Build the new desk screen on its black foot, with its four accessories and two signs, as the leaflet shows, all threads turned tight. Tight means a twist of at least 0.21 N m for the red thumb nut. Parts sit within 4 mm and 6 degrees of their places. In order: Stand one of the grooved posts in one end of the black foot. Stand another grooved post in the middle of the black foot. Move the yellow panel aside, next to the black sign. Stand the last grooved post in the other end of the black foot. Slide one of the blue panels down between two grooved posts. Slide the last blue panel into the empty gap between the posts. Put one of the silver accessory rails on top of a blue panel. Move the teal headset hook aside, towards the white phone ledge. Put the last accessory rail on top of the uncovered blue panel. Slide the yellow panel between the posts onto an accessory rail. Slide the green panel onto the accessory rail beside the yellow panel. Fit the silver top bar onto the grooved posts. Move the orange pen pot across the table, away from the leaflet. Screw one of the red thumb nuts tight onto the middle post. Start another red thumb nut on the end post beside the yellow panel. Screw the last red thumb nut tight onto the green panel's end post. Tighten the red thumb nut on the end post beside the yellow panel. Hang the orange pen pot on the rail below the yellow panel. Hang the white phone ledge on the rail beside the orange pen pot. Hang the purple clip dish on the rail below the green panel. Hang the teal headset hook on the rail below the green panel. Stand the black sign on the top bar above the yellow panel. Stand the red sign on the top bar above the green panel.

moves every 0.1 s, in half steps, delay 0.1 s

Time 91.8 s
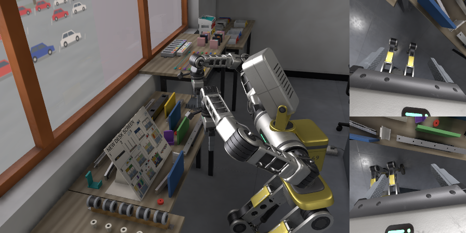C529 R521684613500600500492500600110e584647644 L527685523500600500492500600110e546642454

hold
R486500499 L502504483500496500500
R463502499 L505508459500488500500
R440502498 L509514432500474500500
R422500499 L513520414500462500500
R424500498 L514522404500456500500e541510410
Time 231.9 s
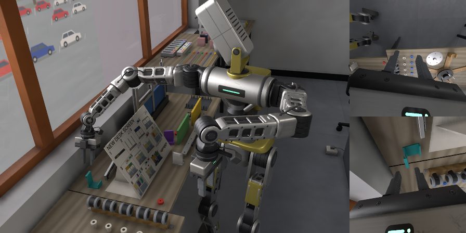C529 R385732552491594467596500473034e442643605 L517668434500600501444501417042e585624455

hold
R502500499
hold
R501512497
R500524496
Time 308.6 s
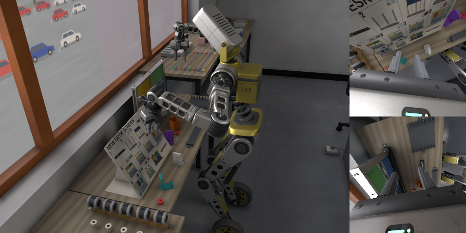C529 R502677750500600499595500468052e568641772 L466694562485596522583500556032e536664522

hold
R500496500 L500496500
R500484500e502480499 L500484500e497484500
R500468500e502464499 L500468500e497468500
R500454500e499458498 L500456500e496460501
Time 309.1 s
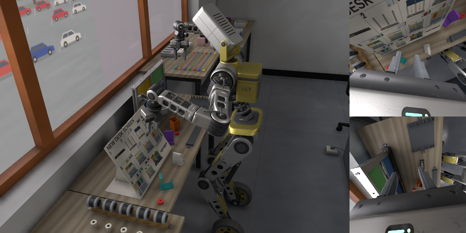C529 R502674750500600499595500468052e568639772 L466691562485597521583500556032e536663522

R500456500e497460500 L500456500e496462501
R500456500e497458500 L500456500e497460500
R500460500e500458500 L500460500e500458500
R500460500e500460500 L500460500e500458500
R500460500e500460500 L500460500e498460501
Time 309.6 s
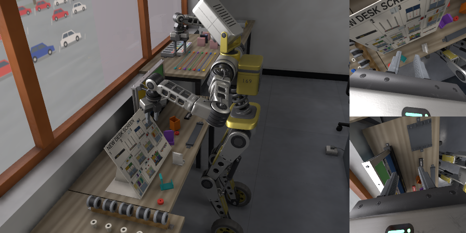C529 R502662750500600499595500468052e568628772 L466679562485597521583500556032e535652522

R500462500e500460500 L500462500e500460500
R500472500e501464502 L500472500e503460500
R500486500e501478502 L500486500e503474500
hold
L500502500
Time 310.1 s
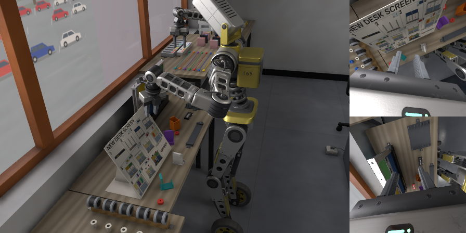C529 R502655750500600499595500468052e568618772 L466672562485597521583500556032e536642522

hold
hold
hold
B499500497
B497500491
R500500500 B495500484
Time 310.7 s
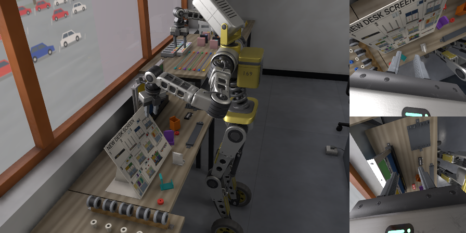C529 R503655750500600499594500467052e569619772 L465672563485597522583500556032e536642522

B492500477
R501500502 B490500470
B488500464
L500498503 B486501458
B484501452
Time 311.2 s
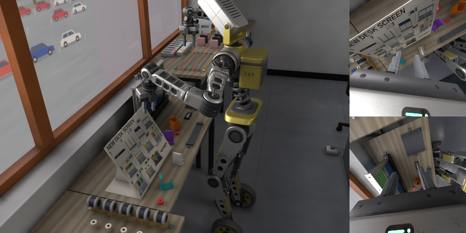C529 R520655756500600499590500457052e585619770 L462672574488597523589500546032e529642525

R501500499 L500500500 B483501446
B481501441
R502500501 B479501437
L500500500 B478501432
B477502428
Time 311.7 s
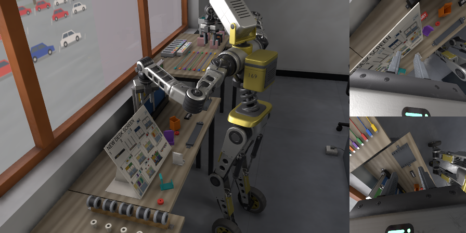C529 R555655761500600499579500438052e621619761 L459672596493597525597500526032e513642534

B475502425
L500500500 B474502423
B474502420
B474502418
R500500500 B473502417
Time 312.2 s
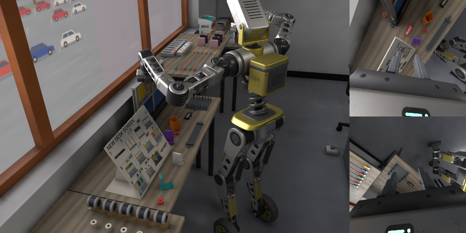C529 R603655755500600499557500418052e665619737 L462672626501597526600500496032e496642550

B473502417
B473502417
B473502417
B473502418
B474502420
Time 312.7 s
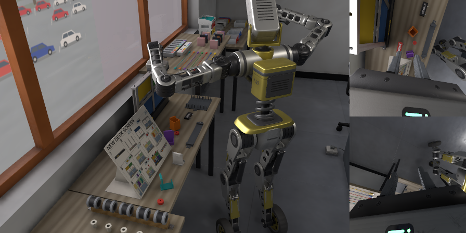C529 R649655734499600500528500404052e702619697 L475672656509597524594500465032e483642573

B475502423
B476502426
B477501430
B478501433
B480501437
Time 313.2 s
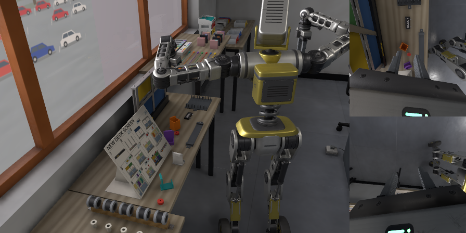C529 R684655704499600500500500400052e724619652 L494672678515597521580500440032e479642596

R498500501 B481501442
B483501448
B485501454
L497500499 B487501459
B489500465
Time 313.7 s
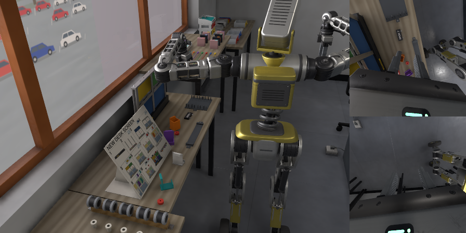C529 R702655676499600500480500402052e732619616 L511672690519597517566500425032e480642614

B491500472
R499500503 B493500479
B495500486
L499500498 B497500493
L499500498 B497500498
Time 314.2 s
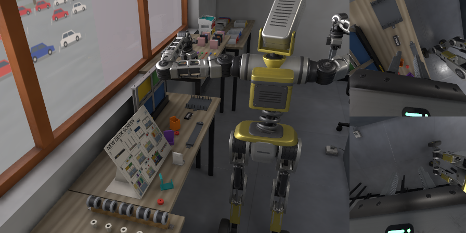C529 R708655664499600500472500404052e732619599 L519672693521597516560500420032e482642621

B490500500
B478500500
B465500499
B455500499
B447500499
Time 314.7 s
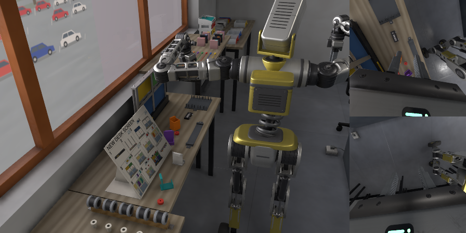C529 R705655653499600500471499404052e730619590 L516672683521597515559500419032e479642613

B441500499
B438500498
B436500498
B436500499
B439500499
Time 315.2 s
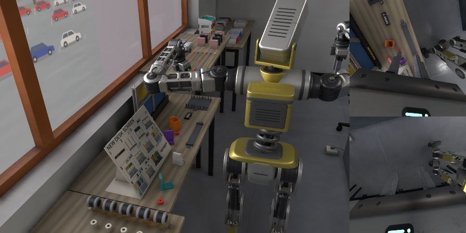C529 R695655621499600500471500404052e720619559 L506672651521597515559500419032e470642583

B444500499
B451500499
B460500499
B470500499
B482500500
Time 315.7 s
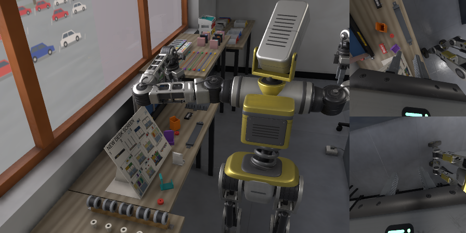C529 R687655594500600500470500404052e711619530 L498672625521596516559500419032e461642556

B493500500
R501502504
hold
hold
hold
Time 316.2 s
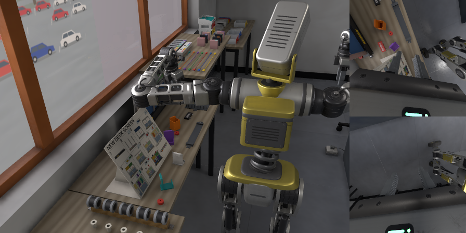C529 R686655592499600500470500404052e710619526 L498672623521597515559500419032e460642551

B500500501
B503500508
B508500520
R500500503 B513500534
L498502501 B518501547
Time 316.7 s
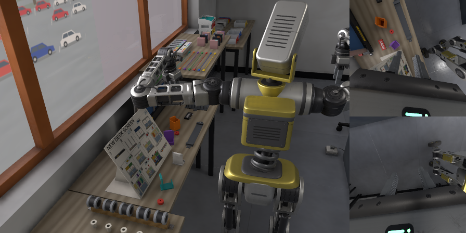C529 R684655598499600500474500403052e710619531 L494672621520597516562500421032e459642549

B523501558
R497500502 L497500499 B526502566
B527502571
B528502572
B527502570
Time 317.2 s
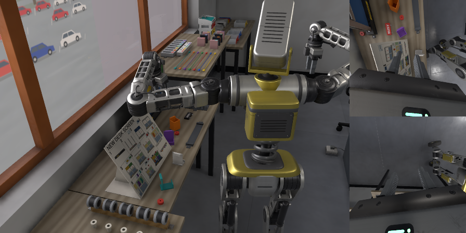C529 R663655633499600500498500400052e705618572 L473672610516597521579500438032e457642533

B526502566
R500500500 B523501559
B518500548
L502500500 B513500536
R504500498 B508501522
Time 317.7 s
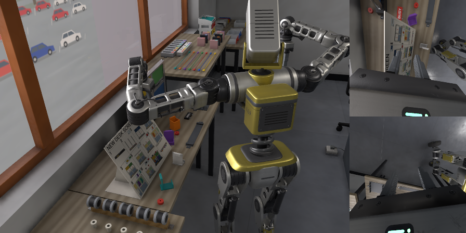C529 R637655660500600499520499402052e691618612 L458672596511597524590500457032e459642516

B505501508
R502500498 L500500502 B509500496
B521499488
B536499482
B548499477
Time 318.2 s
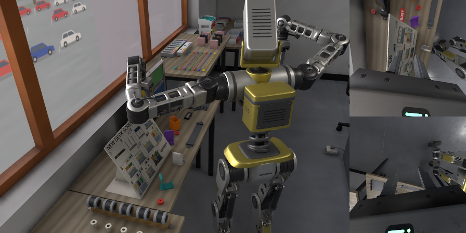C529 R636655667500600500520500402052e688619620 L456672602511596524591500458032e458642519

R500502504 B555499473
L502500502 B559498470
B559498470
B555499473
B547499477
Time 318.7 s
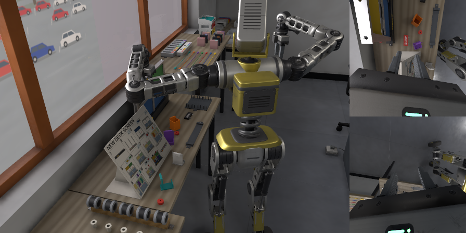C529 R644655692500600500510500400052e691619638 L458672647513597522586500448032e451642562

B537499482
L499498496 B523500488
R499498498 B509500495
hold
hold
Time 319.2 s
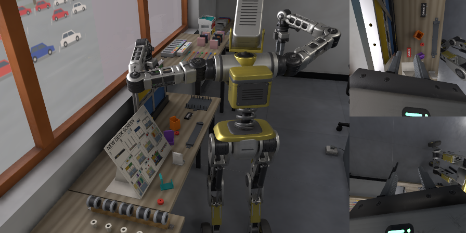C529 R648655703500600499505499400052e693619649 L460672667514597521583500444032e449642587

hold
hold
hold
hold
E502500
E515500
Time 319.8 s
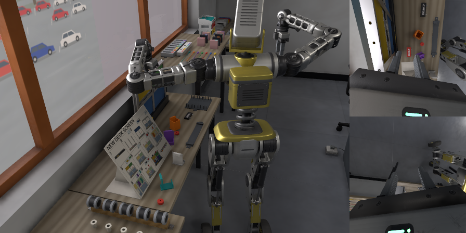C529 R648655702500600500505500400052e693619649 L460672666514597522583500444032e449642586

E539499
E570498
E601496
E627495
E645495
